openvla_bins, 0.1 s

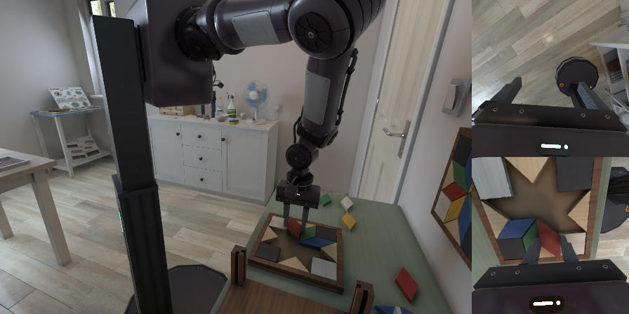R 167 189 650, -1 94 34, -92 -13 36, 37. L -150 -230 1215, -1 94 34, 54 29 -79, 110. Base. Camera 442, 1 -94 -34

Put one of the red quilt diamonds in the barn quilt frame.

128 129 129 128 128 128 75 128 128 128 128 128 128 255 128 128 128
